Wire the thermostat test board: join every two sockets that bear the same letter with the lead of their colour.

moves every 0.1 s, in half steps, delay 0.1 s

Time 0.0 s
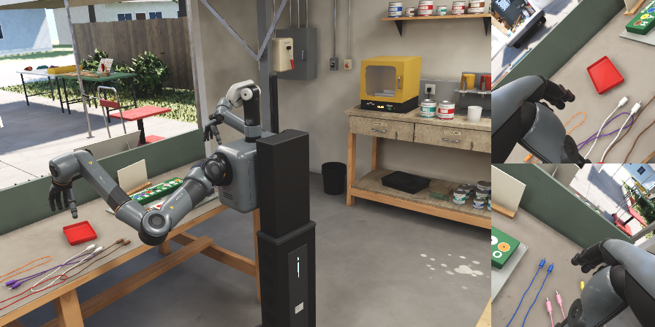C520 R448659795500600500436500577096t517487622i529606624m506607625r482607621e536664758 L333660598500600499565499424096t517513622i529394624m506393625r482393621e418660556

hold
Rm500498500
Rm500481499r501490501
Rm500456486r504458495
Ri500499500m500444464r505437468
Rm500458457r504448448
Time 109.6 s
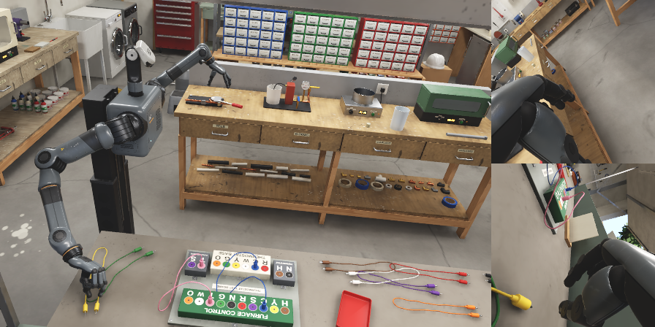C532 R389779465514575436596474490009t517529623i525564625m506544575r487540567e326716570 L478710797499600500400499509096t517513622i529394623m506393625r482393621e388710768

R486544499 L501500498
R498530499
hold
hold
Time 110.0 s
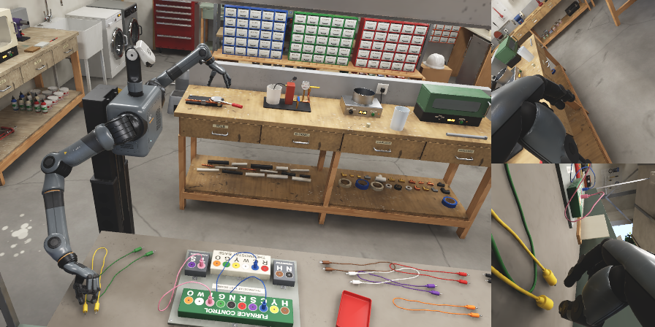C532 R384787465512571431598479495009t517529623i525564625m506544575r487540567e328723573 L478710797499600500400499509096t517513622i529394623m506393625r482393621e388710768

hold
hold
R501500498
hold
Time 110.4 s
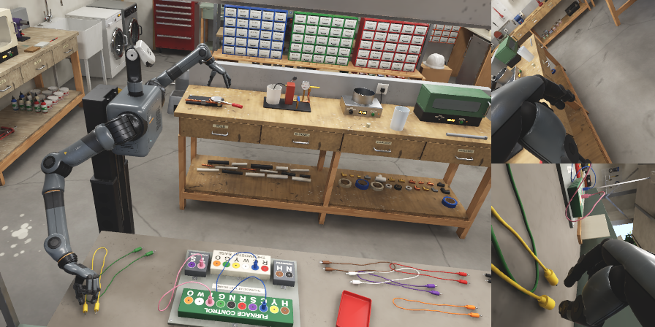C532 R384787466512572431598479495009t517529623i525564625m506544575r487540567e328722573 L478710797499600500400499509096t517513622i529394623m506393625r482393621e388710768

R501500498
hold
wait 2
R497502497500494500500
R493506497500488500500
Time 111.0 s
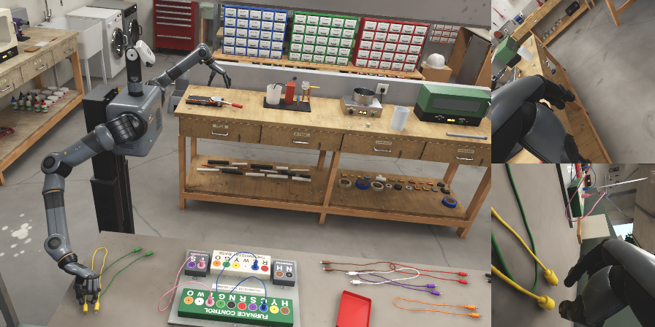C532 R384787465512572431598479494009t517529623i525564625m506544575r487540567e328722573 L478710797499600500400499509096t517513622i529394623m506393625r482393621e388710768

R493508497500486500500
R493508497500484500500
R491508498502484501500
R490508497502486501500
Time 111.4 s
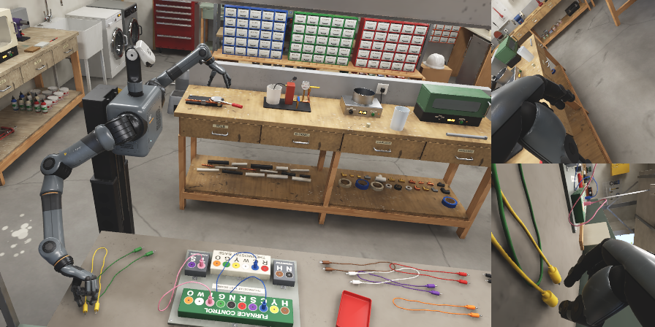C532 R383789465519571433598479504009t517529623i525564625m506544575r487540567e329722569 L478710797499600500400499509096t517513622i529394623m506393625r482393621e388710768

R494508498500490500500
R497510500
R500512500
R500512500
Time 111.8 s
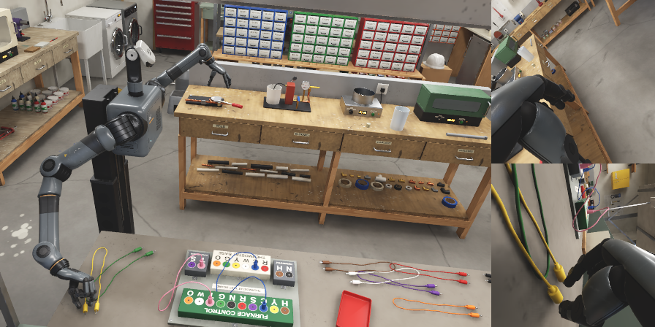C532 R381791465523572434597479512009t517529623i525564625m506544575r487540567e330722567 L478710797499600500400499509096t517513622i529394623m506393625r482393621e388710768

R500512500
R500512500
R500512500
R500510500
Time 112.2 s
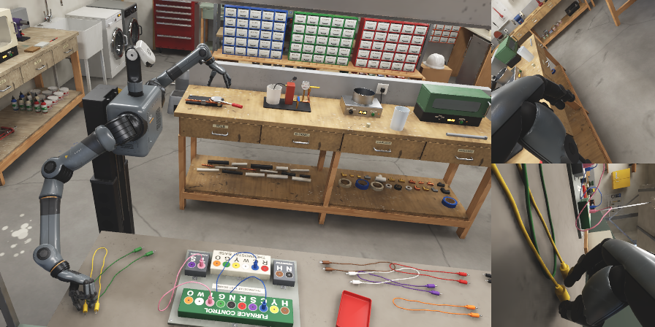C532 R382793464523572434597479511009t517529623i525564625m506544575r487540567e331724566 L478710797499600500400499509096t517513622i529394623m506393625r482393621e388710768

R500510500
R500498500
Rt502499501
hold
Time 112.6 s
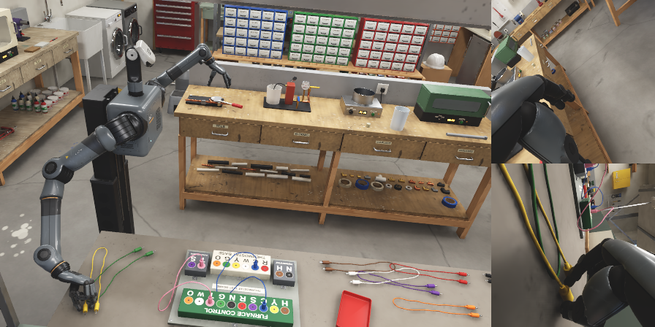C532 R381794465523572434597479511008t516529623i525564625m506544575r487540567e331724566 L478710798499600500400499509096t517513622i529394623m506393625r482393621e388710768

hold
hold
hold
R500508500t500506500i499494500
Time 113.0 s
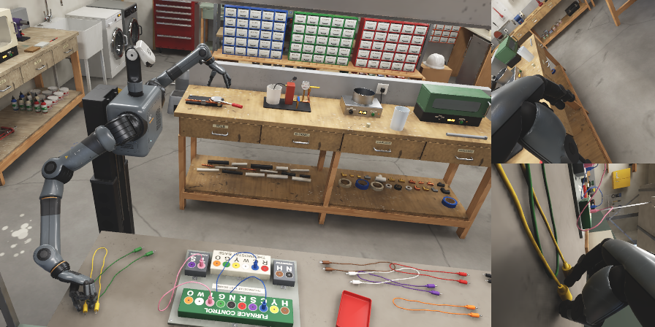C532 R381794465523572434597479511009t517529624i525564625m506544575r487540567e331724566 L478710797499600500400499509096t517513622i529394623m506393625r482393621e388710768

R500514500
R500514500t501506500i499493500
R500514497t502506499i500493499
Ri500494498
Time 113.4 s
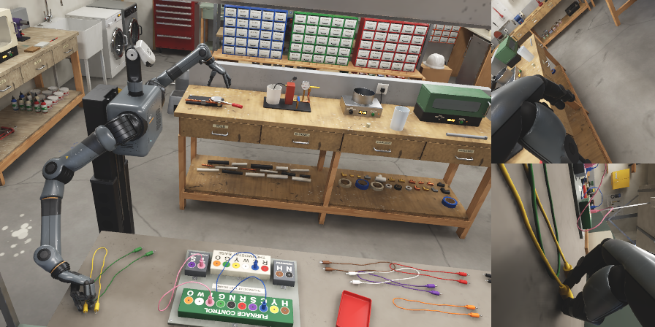C532 R382794465524571434597479512003t515533624i525560626m506544575r487540567e332725566 L478710798499600500400499509096t517513622i529394623m506393625r482393621e388710768

Rt502512496i499488495m500500497r500500498
Rt503518494i498481492r500500497
R497510497t503518493i498480491m500500497
R496488499501506493500m500500497r500500497
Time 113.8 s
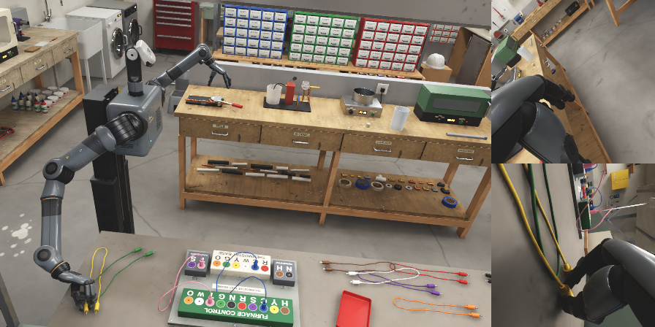C532 R382795465524571434597478512000t515535623i525559625m506544572r487540565e332725566 L478710798499600500400499509096t517513622i529394623m506393625r482393621e388710768

R494456498501510480500t505517494m500500497r500500497
R496412499501512464500t506514495i499483493m500500497r500500497
R496382502498512455500t505509498i499489496m500500497r500500497
R495370503495510455500t506511497i499487495m500500497r500500497
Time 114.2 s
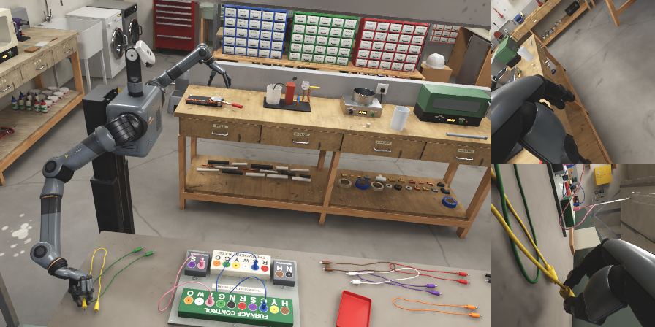C532 R381785464530568433593464506000t513536623i524558625m506544569r487540561e330725571 L478710797499600501400499509096t517513622i529394623m506393625r482393621e388710768

R497370500493506461500t506513496i499485494m500500497e497510539
R497372500493502464500t505516495i499484494m500500497r500501498e509524533
R499372502494498467500t505518494i499482493e514530527
R500372510491494472500t505519494i499481492m500501498r500501499e513524519
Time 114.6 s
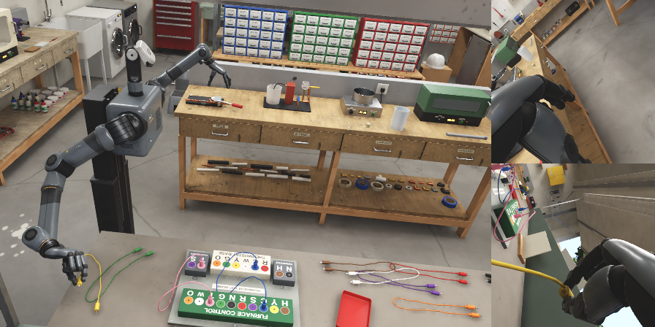C532 R381757465545554429579439503000t515535623i524558625m506544565r487540558e329726579 L478710797499600500400499509096t517513622i529394623m506393625r482393621e388710768

R500372516491490480500r500501499e504508511
R501372521490486484500r500501499e502502501
R503374525491486485500e496496499
R507380536489484488500e495492503
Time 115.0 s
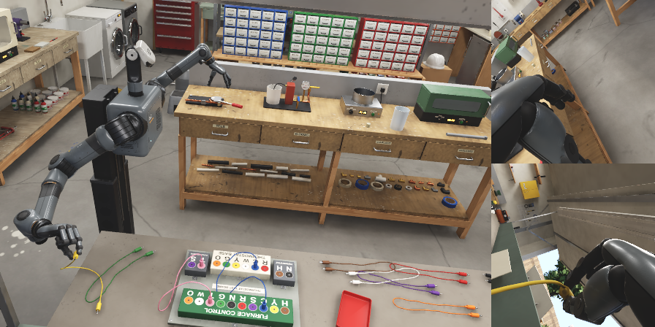C532 R381729468557542429568427512000t514535623i524558625m506545563r487542557e330729582 L478710797499600501400499509096t517513622i529394623m506393625r482393621e388710768

R508384550489482491500e505508504
R509388562487482494500e519526502
R511392568485482496500e521528496
R513394570487482497500e518520491
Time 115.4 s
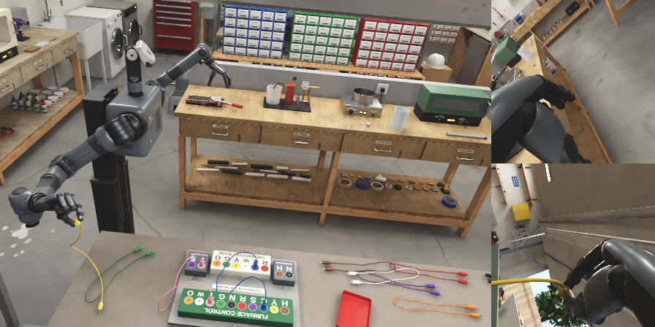C532 R383703479568532434561425526000t514535623i524558625m506545563r487542557e331730583 L478710797499600501400499509096t517513622i529394623m506393625r482393621e388710768

R513396570487482497500e513512484
R513396573484482500500e512510476
R512400577479482504500e503498474
R514400578478482505500e489482478
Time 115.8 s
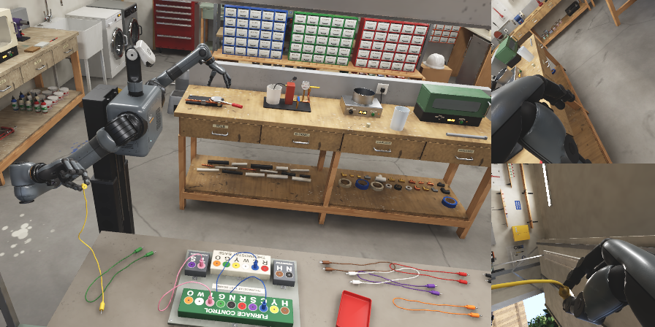C532 R386680494576525440556428541000t514535623i524558625m506545563r487542557e334733580 L478710797499600501400499509096t517513622i529394623m506393625r482393621e388710768

R514398578478482505500e480468476
R512394571479480501500
R509394559481480495500
R507402536483480489500
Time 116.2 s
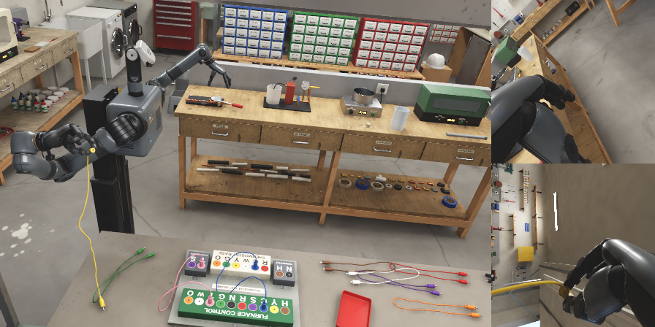C532 R389658512583519447552438559000t514535623i524558625m506545563r487542557e330727575 L478710797499600500400499509096t517513622i529394623m506393625r482393621e388710768

R505414517486480486500t507518494r500501500
R502432507490484487500
R502452504493488489500
R500474503
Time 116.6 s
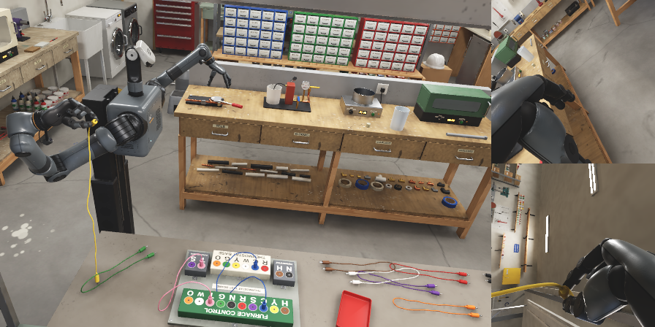C532 R390639518591508458538442572000t514535623i524558625m506545563r486543557e330719564 L478710797499600500400499509096t517513622i529394623m506393625r482393621e388710768

R499490502500498497500
hold
R500502500
hold
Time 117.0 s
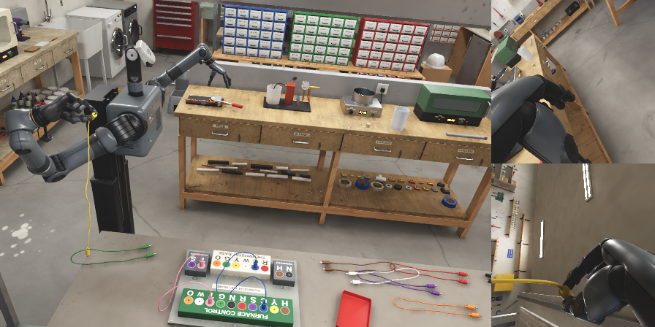C532 R390635518592504461534442574000t514535623i524558625m506545563r486543557e330718561 L478710797499600500400499509096t517513622i529394623m506393625r482393621e388710768

hold
hold
hold
R512500482504498501500e515502476
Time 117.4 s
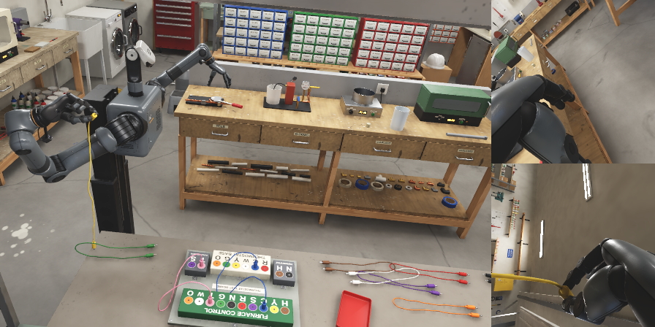C532 R390636518592504461534442574000t514535623i524558625m506545563r486543557e330718561 L478710797499600500400499509096t517513622i529394623m506393625r482393621e388710768

R523500465509496502500e524500458
R531500456512496502500e520492460
R531500456512496502500
R530498457510496503500t506513496i499486495
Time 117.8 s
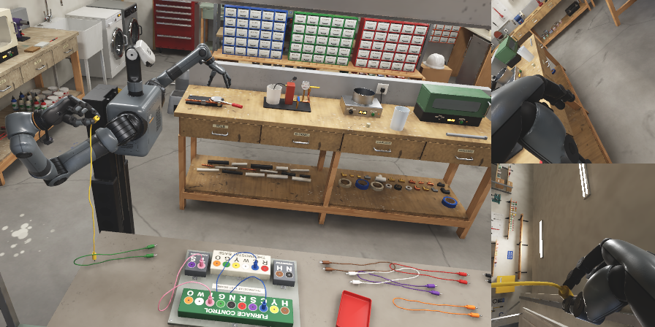C532 R394636512593507463533438571000t514535623i524558625m506545563r486543557e334718555 L478710797499600500400499509096t517513622i529394623m506393625r482393621e388710768

R527498460509498502500t506508498i499491497r500500499
R527498460510498500500
R528500459512496502500
R528500456510496503500t503510497e519486467
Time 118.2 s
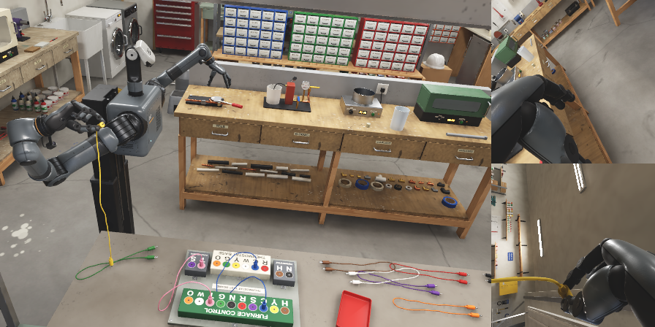C532 R401635503594511467532433567001t517534624i525559625m506545563r486543556e335714549 L478710797499600500400499509096t517513622i529394623m506393625r482393621e388710768

R528500456510498503500e529492461
R528500459512498502500e525490466
R528498459512496502500
R527498460510496500500
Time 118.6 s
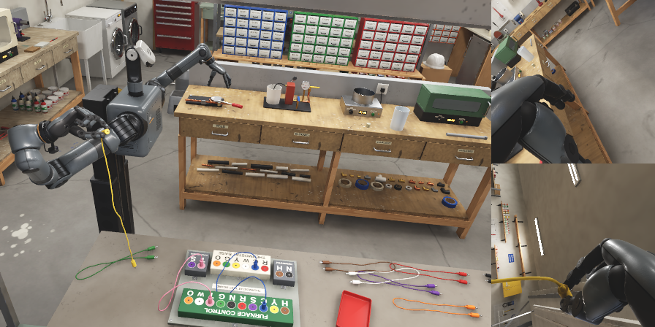C532 R407636494594515471531428562002t517534624i525559625m506545563r486543556e340711542 L478710797499600501400499509096t517513622i529394623m506393625r482393621e388710768

R526498462509498502500
R517500475t501510497
R506500492502500501500
hold
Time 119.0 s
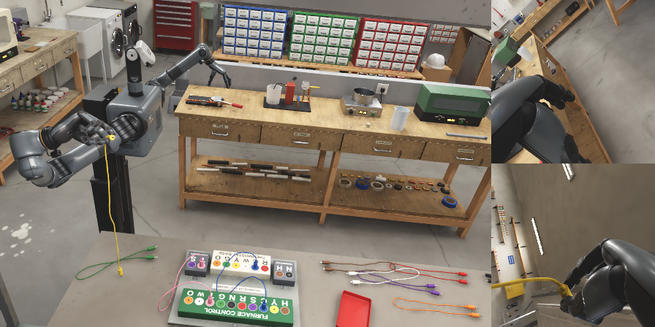C532 R412636486595518474530425559001t517534624i525559625m506545563r486543556e343707537 L478710797499600500400499509096t517513622i529394623m506393625r482393621e388710768

hold
hold
hold
R500500500
